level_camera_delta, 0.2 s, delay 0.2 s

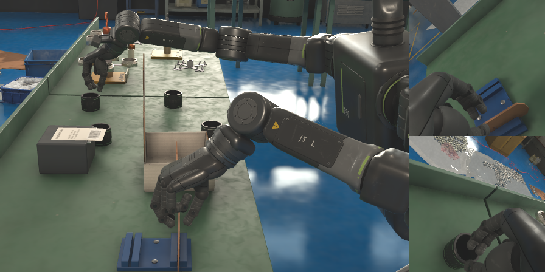R -308 472 1564, -5 100 4, -82 -7 56, 13, tips 15 33 125, 24 61 125, 7 61 125, -10 40 66, -21 39 59. L -29 473 812, -6 100 0, 100 6 4, 13, tips 15 -33 124, 24 -61 125, 7 -61 125, -10 -40 66, -21 -39 60. Base. Camera 548, 1 37 93, 100 -3 0

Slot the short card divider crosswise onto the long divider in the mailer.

R500500500500500500499t500500500i500500500m500500500r500500500l500500500 L500524499500500500501t500500500i500500500m499500499r500500500l500500499 B500500500
